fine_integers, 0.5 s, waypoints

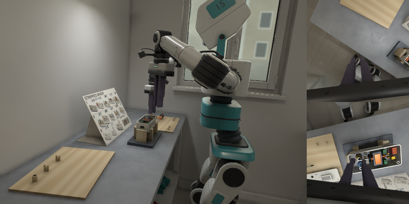R 430 -110 165, 0 1 -100, 38 92 1, 24. L 318 320 308, 1 0 -100, 65 -76 0, 15. Base. Camera 167 1175 486, 19 -96 -20, -98 -21 6
42984,-11005,16538,-6117,-30806,-88,2391,31778,32010,30750,29455,10903,101,1494,0,0,0

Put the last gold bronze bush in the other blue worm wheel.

44180,-21190,15544,-16388,-26823,25,4091,31762,31974,30774,29457,10905,108,1494,-1,1,1
